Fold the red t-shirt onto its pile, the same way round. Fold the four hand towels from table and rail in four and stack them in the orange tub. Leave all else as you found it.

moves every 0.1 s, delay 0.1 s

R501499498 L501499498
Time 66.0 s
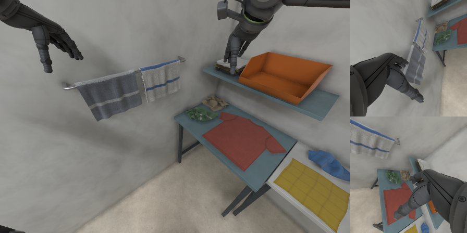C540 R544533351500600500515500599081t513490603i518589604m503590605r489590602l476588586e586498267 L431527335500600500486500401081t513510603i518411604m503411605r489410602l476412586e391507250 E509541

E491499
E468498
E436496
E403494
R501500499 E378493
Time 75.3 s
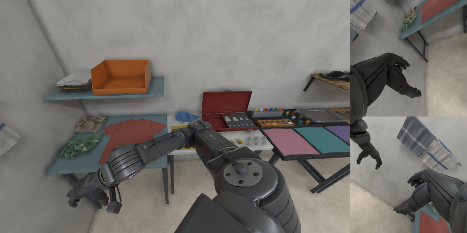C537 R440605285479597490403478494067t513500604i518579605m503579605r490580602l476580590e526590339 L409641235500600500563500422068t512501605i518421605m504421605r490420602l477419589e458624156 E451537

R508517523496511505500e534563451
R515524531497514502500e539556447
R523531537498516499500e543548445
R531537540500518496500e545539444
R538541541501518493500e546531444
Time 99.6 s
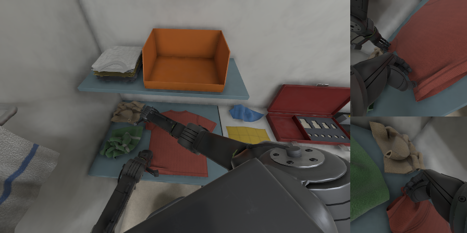C551 R454670374500600500455500589000t512545599i519548605m503549605r489543603l477544592e519604306 L469667307499600500492500400026t513480605i517441605m503441605r489441602l477439592e439627215 E474552

L501499497t500507500i500493500m500493500r500493500l500493500
L501501498t500502500i500498500m500498500r500499500l500499500
L501504498t500507500i500493500m500493500r500494500l500494500
L501507499t500508500i500492500m500493500r500492500l501495500
L500509499m500493500
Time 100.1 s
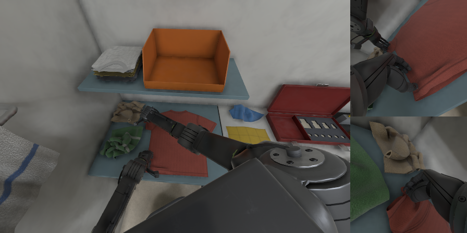C551 R454670374500600500455500589000t512545599i519548605m503549605r489543603l477544592e519604306 L469668307500600500492500400040t512486605i517435605m503434606r489435602l476433592e439627214 E474552

L500508499l500496499
Lr500499500
Ll500498500
hold
hold
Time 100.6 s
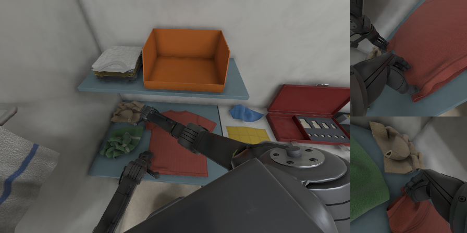C551 R454670374500600500455500589000t512545599i519548605m503549605r489543603l477544592e519604306 L469670307500600500492500400051t512492605i517429605m503429605r489428602l477426592e439627214 E474552

L500501500
L500502500
Lt500501499
hold
Li501500500
hold
L500502499t500496500i500501500m500501500r500504500l500504500
Lt501489500i500504500m500502500r500506500l500506500
Lt501484499i500508500m500504500r500506500
Lt501487499r500504500l500503499
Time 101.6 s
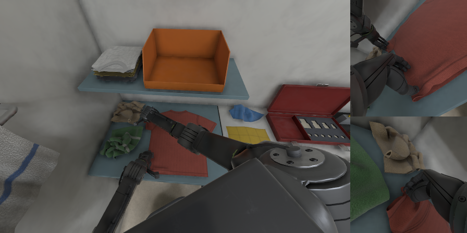C551 R454670374500600500455500589000t512545599i519548605m503549605r489543603l477544592e519603306 L469670307500600500492500400045t513488604i518430605m503430605r489433602l477432592e439627214 E474552

Lt501488498i500509499m500506499r500504500l500504500
Lt500495499m500505499r500505500l500505500
Lt500498500i500505499m500504500
L500502499t499504501i500501500m500501501r500501500l500501500
Lt499509502i500498501m500499501r500497500l500496500
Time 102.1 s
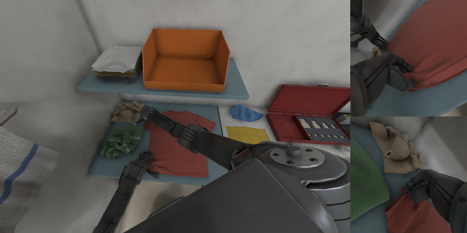C551 R454670374500600500455500589000t512545599i519548605m503549605r489543603l477544592e519604306 L469670307500600500492500400026t514475603i518438605m503437604r489439602l477437592e439627214 E474552

Lt499511502i500497501m500498501r500495500l500495500
L500503499t499510501
L500503499t500508500i500497500m500497500
Lt500507500i500497500m500497500
L500502499t500506500i500496500
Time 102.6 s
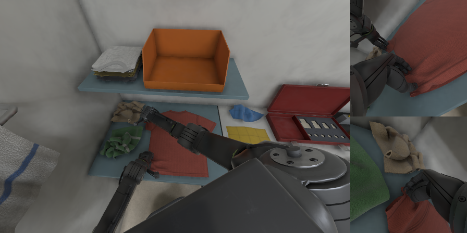C551 R454670374500600500455500589000t512545599i519548605m503549605r489543603l477544592e519603306 L469670307500600500492500400037t512486604i518437605m503436605r489434602l477433592e439627214 E474552

Lt501498500i500501500m500500501r500505500l500504500
Lt501489499i500505500m500503500r500507500l500507500
Lt502481497i500509499m500504499l500506500
Lt501481496i500510498m500505499
Lt501485496i500509498m500505499r500503500l500503500
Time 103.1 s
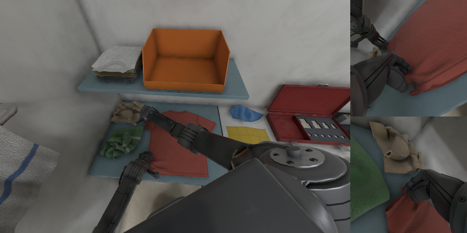C551 R454670374500600500455500589000t512545599i519548605m503549605r489543603l477544592e519603306 L469670307500600500492500400030t513480603i518438605m503437605r489440602l477439592e439627214 E474552

L501502498t500493499i500507499m500505500r500503500l500504500
Lt500500501i500503500m500503500r500504500
L501502499t499505503i500501501m500501501r500504500l500504500
L500502499t499506502m500501501r500504500l500503500
Ll500503500
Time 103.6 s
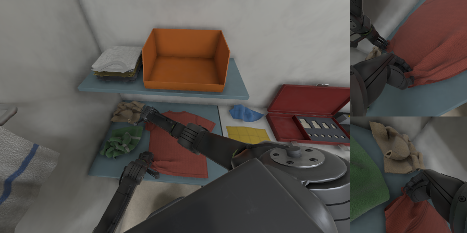C551 R454670374500600500455500589000t512545599i519548605m503549605r489543603l477544592e519604306 L469670307500600500493500400012t513469602i518446604m503443604r489446602l477444592e439627214 E474552

Lt500504501
Lt500505502i500498501m500499501r500498500l500498500
Lt500505502m500500501r500496500l500497500
Lt500505501i500497501l500496500
Lt500502501i500498501r501500500l500500499
Lt500495499i500502500m500501500r500505500l500504500
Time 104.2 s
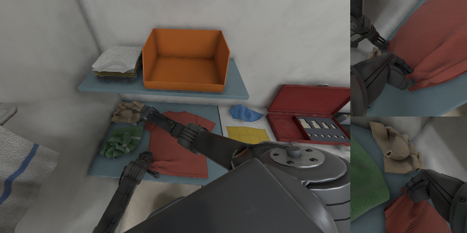C551 R454670374500600500455500589000t512545599i519548605m503549605r489543603l477544592e519604306 L469670307500600500492500400017t513474604i518446605m503443605r489444602l477443592e439627214 E474552

Lt501488497i500506499m500503499
L500502499t501484495i500508498m500504499
Lt501486495i500508498m500504499r500502500l500502500
L500502498i500507498m500504499r500502500l500502500
Ll500502500
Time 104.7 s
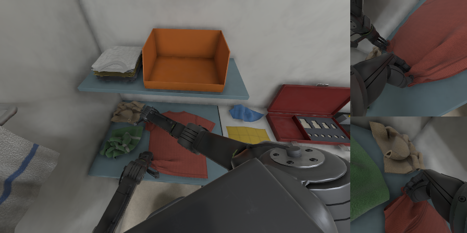C551 R454670374500600500455500589000t512545599i519548605m503549605r489543603l477544592e519604306 L469670307500600500492500400003t514463601i518449604m503446604r489449602l477447592e439627214 E474552

hold
Li499507498m500503500r500501500l500501500
L500503499
Lt501493497r500501500l500501500
Lt501492497i500508498m500503499r500501500
L500502498l501501500
Lr500501500
Lt501491497l500501500
Li499508497r500501500l500501500
Li499509497m500503499
Lr500501500l500501500
L500503499t501491496
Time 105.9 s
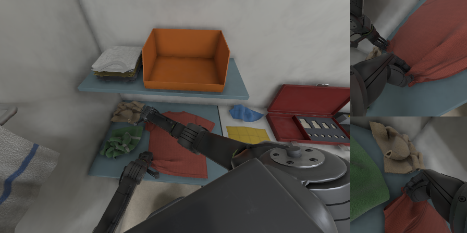C551 R454670374500600500455500589000t512545599i519548605m503549605r489543603l477544592e519604306 L469670307500600500492500400001t514463602i517449605m503449604r489453603l477452592e439627214 E474552

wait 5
R503496499501501501500 L500500499
R505490499503501502500t505521486i497480490m501489495 L501497499t501489495i500510497m501504499
R510482499505503502500t505517489i498482492m501491496 L502492499499499500500t501488495
R514476498507503503500t504515491i497484493 L504487499r500501499
R518473496508504504500t504513493i498485494m501492497 L505484499i499511496m500504498l500501500e499499504
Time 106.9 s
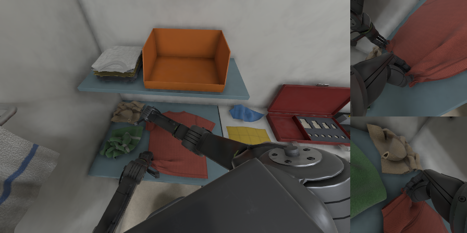C551 R456667374498600503457496590000t511545599i517548605m502549605r489543603l477544592e523606305 L470669306500600500493500400001t514463602i518449605m504449605r489453603l477452592e440627214 E474552

R520472496508505504500t505512494i501485494 L506484499t501487494i499512496m500505498r500502500e495498506
R522474496508506505500t506511495i502486494m502492496 L507485499500500501500e494498508
R524475497507508506500t505511495r500499500 L508485499500500502500e495499509
R526477497507509508500t505510496i501486495 L509485499500500503500e499500509
R528477496507510509500m501492496 L511485499500500503500
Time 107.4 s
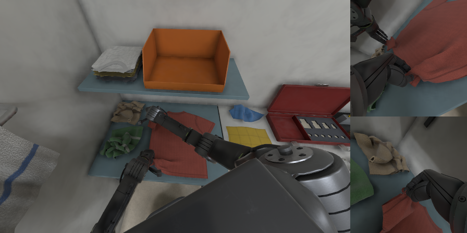C551 R464656373491598515466483592000t510544600i517549606m503550606r489542603l477544592e538614300 L473662307498600500493499400001t514463602i518449605m504450604r489454603l477453592e438626216 E474552

R530479496507511509500t504509496i500486495 L513486499500500504500
R531482496506511508500l500499500 L513487499500500504500
R531486496506511508500t503510495m501492496 L514490499500500504500l500501500
R532491496505511508500 L514492499501500504500
R532495496503511509500r500499500 L514496499501500505500
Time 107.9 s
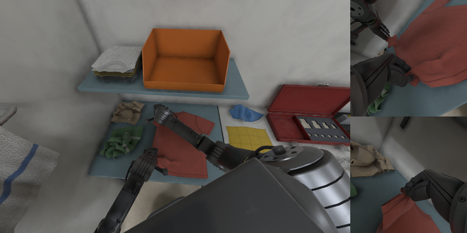C551 R476649372483595525483472594000t512544601i519548606m503550606r489542603l477543592e548619293 L477658307493600500493499400001t514463602i518449605m504450604r489455603l476453592e442627219 E474552

R532498497500512509500 L515498498501500506500
R532501497498512508500e518504486 L514500498500500506500
R532503497497512508500e517504487 L514500498500500506500e518501502
R533506497496512508500e517504486 L514501499500500506500e519501502
R533508497496512508500e515504485 L514501498500500506500
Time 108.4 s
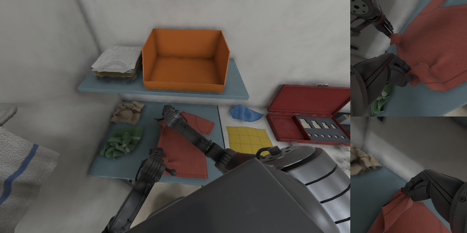C551 R489650371476593527502473596000t512544601i519548606m503550606r489541603l477543592e556621287 L483658306485599500493499400001t514463602i518449605m504450604r489455603l476454592e448627220 E474552

R529509497497511507500e513503486 L513501498501500505500
R522508497498509505500 L511501499501501504500
R514505498
R507503498499503502500 L503500499
hold
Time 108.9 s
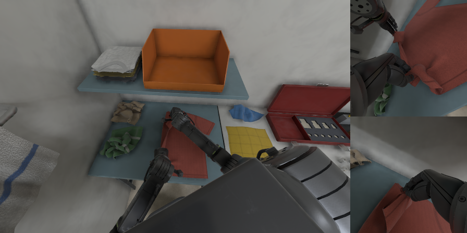C551 R497653371472592527514477596000t512544601i519548606m503550606r489541603l477543592e559622283 L486658306480598501493499400001t514463602i518449605m504450604r489455603l476454592e451627221 E474552

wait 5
L499500498
hold
hold
hold
R503500499500501500500 L501499498500499501500
R506502498499503501500 L504500498500499503500
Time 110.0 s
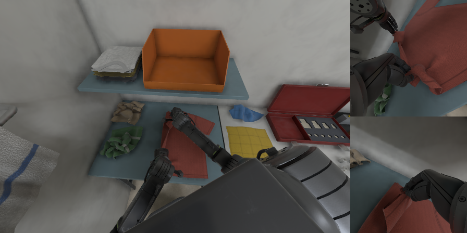C551 R497653371472592526515477596000t511544601i519548606m503550606r489541603l477543592e560623283 L486658306480598501493499400001t514463602i518449605m504450604r489455603l476454592e452627221 E474552

R511505498499505502500 L507501497500500505500
R515508497498506503500 L510501496501500506500e515500499
R517510497498507504500 L511502496501500507500
R518511497497508504500 L511503496501500507500
R518512496497508504500 L511503495501500508500
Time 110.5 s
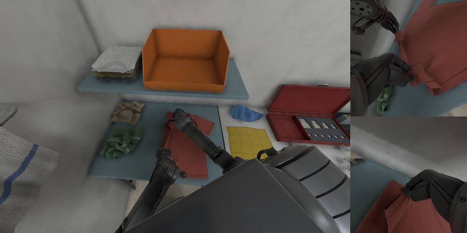C551 R501655370470592526521480596000t511544601i519548606m503550606r489541603l477543592e561623280 L489659305474596501493499400001t514463602i518449605m504450604r489455603l476454592e455627221 E474552

R517512496497508504500 L510504495501500508500
R517512496497506504500 L510505495501500508500
R517513496497505504500 L510505496501500509500
R517513497496504504500 L510507495501500509500
R516513497496504505500 L510508495501500509500e515498500
